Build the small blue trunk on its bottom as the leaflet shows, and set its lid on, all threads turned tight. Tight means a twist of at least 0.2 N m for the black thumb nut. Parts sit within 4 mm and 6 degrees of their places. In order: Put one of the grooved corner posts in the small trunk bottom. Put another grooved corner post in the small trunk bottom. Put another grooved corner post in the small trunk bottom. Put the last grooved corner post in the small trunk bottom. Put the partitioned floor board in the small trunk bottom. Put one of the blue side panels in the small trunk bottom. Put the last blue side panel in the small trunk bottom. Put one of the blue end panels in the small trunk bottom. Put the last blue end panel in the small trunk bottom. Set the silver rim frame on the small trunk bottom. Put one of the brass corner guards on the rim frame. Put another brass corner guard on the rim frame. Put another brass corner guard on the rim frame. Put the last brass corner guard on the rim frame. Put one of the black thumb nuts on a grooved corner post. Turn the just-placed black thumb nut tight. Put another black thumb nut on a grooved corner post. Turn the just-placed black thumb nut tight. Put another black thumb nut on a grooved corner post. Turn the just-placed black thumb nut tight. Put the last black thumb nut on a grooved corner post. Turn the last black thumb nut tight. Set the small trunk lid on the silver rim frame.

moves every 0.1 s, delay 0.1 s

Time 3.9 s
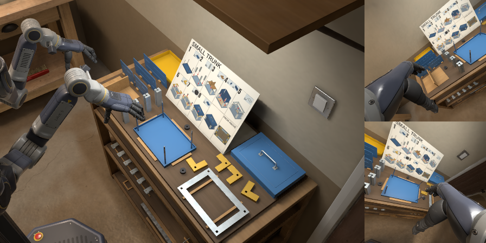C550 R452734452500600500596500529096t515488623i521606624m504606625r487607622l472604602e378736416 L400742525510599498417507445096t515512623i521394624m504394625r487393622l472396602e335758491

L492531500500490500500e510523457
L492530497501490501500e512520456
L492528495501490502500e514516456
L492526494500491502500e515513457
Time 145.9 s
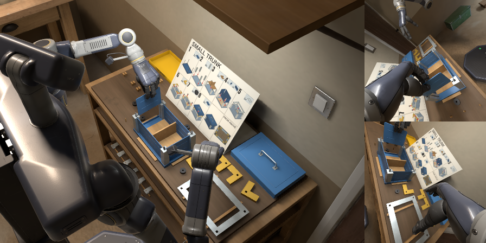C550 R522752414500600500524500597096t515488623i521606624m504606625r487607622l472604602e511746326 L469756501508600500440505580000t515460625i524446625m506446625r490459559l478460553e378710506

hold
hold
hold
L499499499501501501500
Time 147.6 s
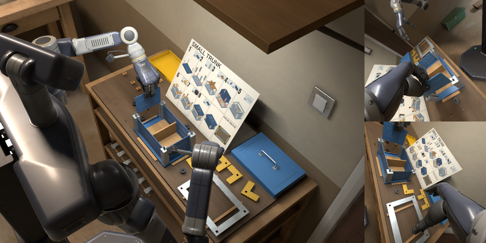C550 R522752414500600500524500597096t515488623i521606624m504606625r487607622l472604602e511746326 L468755501505600501443502582000t515459624i524446625m506446625r490459559l478460553e379707507

L499506499
L500504499
L500502499
hold
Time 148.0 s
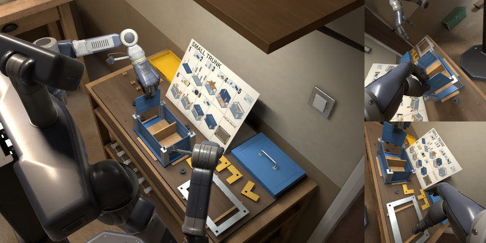C550 R522752414500600500524500597096t515488623i521606624m504606625r487607622l472604602e511746326 L468757501505600501443502582000t515459624i524446625m506446625r490459559l478460553e379709507

hold
hold
L499497499
L499494499
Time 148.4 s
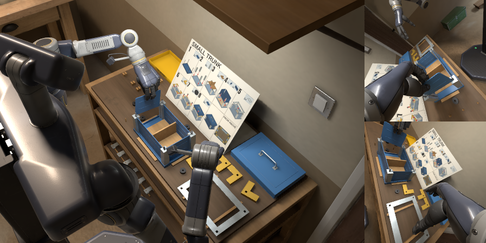C550 R522752414500600500524500597096t515488623i521606624m504606625r487607622l472604602e511746326 L468757501505600501443502582000t515459624i524446625m506445625r490459559l478460553e379709507

L499490499
L499488499
L500490499
L500493499
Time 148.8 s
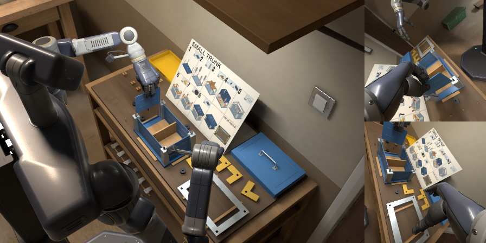C550 R522752414500600500524500597096t515488623i521606624m504606625r487607622l472604602e511746326 L468753501505600501443502582000t515459624i524446625m506445625r490459559l478460553e379707507

hold
hold
hold
L499501499500499499500
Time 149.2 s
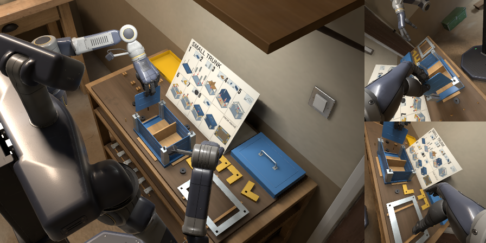C550 R522752414500600500524500597096t515488623i521606624m504606625r487607622l472604602e511746326 L468752501505600501443502582000t515459624i524446625m506445625r490459559l478460553e379707507

L498503499500498497500t501494498e494501498
L498504499501498496500e492503497
L499503499501498496500
hold
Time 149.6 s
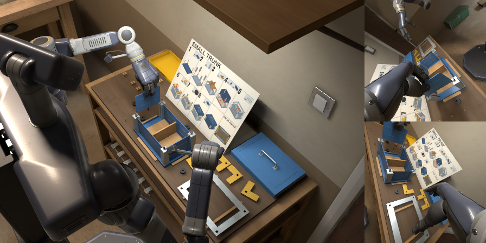C550 R522752414500600500524500597096t515488623i521606624m504606625r487607622l472604602e511746326 L468754501509600502441504580000t515459624i524446625m506445625r490459559l478460553e376708506

L499500499
hold
hold
hold
L499500499
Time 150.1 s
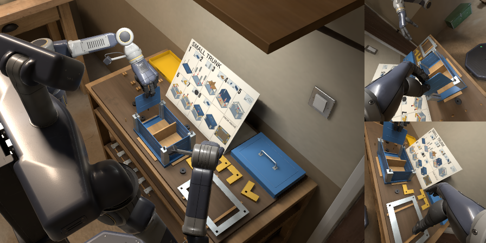C550 R522752414500600500524500597096t515488623i521606624m504606625r487607622l472604602e511746326 L468754501510599502440505580000t515459624i524446625m506445625r490459559l478460553e376709505

L499502499
L500504499
L500505499
L500505498
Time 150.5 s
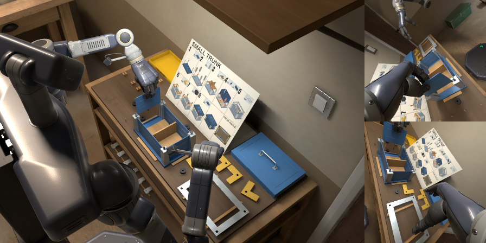C550 R522752414500600500524500597096t515488623i521606624m504606625r487607622l472604602e511746326 L468756501510599502440505580000t515459624i524446625m506445625r490459559l478460553e376710505

L499504498
L499502499
hold
hold
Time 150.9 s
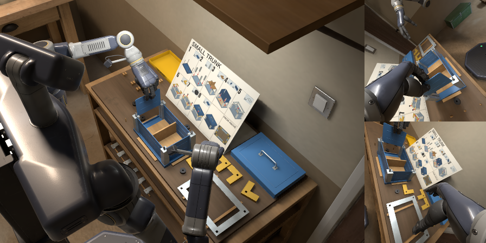C550 R522752414500600500524500597096t515488623i521606624m504606625r487607622l472604602e511746326 L468757501510599502440505580000t515459624i524446625m506445625r490459559l478460553e376711505

hold
L500504499
L499510499
L499518499
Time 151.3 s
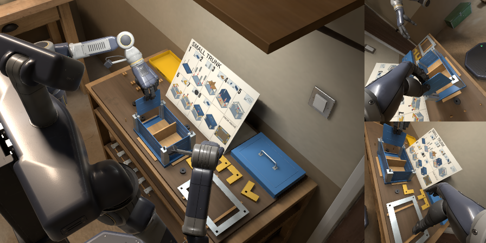C550 R522752414500600500524500597096t515488623i521606624m504606625r487607622l472604602e511746326 L468760501510599502440505580000t515459624i524446625m506445625r490459559l478460553e376712505

L500525499e502511498
L500529499e503511498
L499528499e503513497
L499524498e503512497
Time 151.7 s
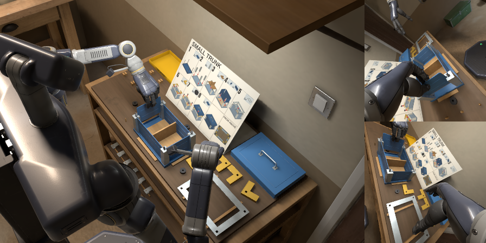C550 R522752414500600500524500597096t515488623i521606624m504606625r487607622l472604602e512746326 L468770501510599502440505580000t515459624i524446625m506445625r490459559l478460553e376716504

L499519499
L499514499
L499510499
L500506499
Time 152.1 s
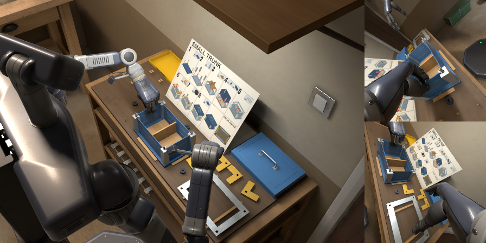C550 R522752414500600500524500597096t515488623i521606624m504606625r487607622l472604602e512746326 L468779501510599502440505580000t515459624i524446625m506445625r490459559l478460553e377721502

L500502499
hold
L499500499
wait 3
Rr500499500
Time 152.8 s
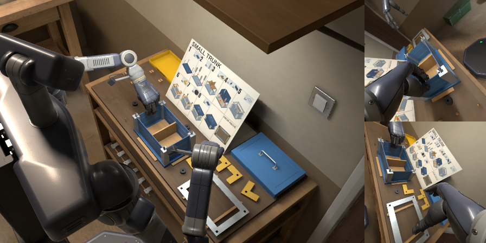C550 R522752414500600500524500597096t515488623i521606624m504606625r487607622l472604602e512746326 L468780501510599502440505580000t515459624i524446625m506445625r490459559l478460553e377722502

Ri501500500m501500500r500480501l501492504
Ri502500500m502500500r501448487l503463506
Rr502437457l507439486
Ri502500500r502456447l507445457
Rr502484459l505472453
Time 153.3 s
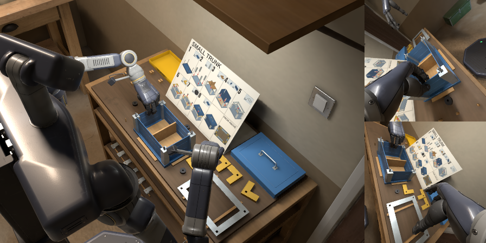C550 R522752414500600500524500597096t515488623i523605624m506606625r488556608l474567608e512746326 L468780501510599502440505580000t515459624i524446625m506445625r490459559l478460553e377722502

Rr501498486
Rr500500498
Rr500500498l500501497 Lt501495499m500502500
Rr500501496 Lt500498500i500501500m500501500
